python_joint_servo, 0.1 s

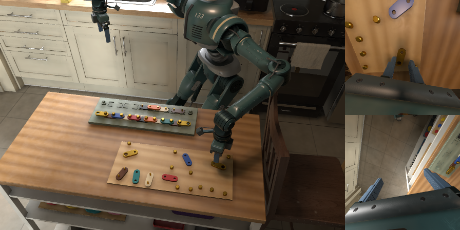R joints 112 33 -99 79 -73 97 -135, 525 -185 269, 0 0 -100, 0 100 0, 110. L joints 59 95 -74 86 -86 76 -61, 333 603 67, 0 0 -100, -79 -62 0, 34. Torso joints 384. Base. Camera 838 1180 1043, -32 -63 -71, -89 46 0
right.servo_j([1.950, 0.580, -1.725, 1.376, -1.272, 1.687, -2.353])
right.gripper.move(0.110)
left.servo_j([1.036, 1.651, -1.288, 1.500, -1.507, 1.322, -1.061])
left.gripper.move(0.034)
torso.move(0.384)
base.move(0.000, 0.000, 0.000)

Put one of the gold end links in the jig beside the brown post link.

left.servo_j([1.015, 1.641, -1.308, 1.455, -1.494, 1.284, -1.117])
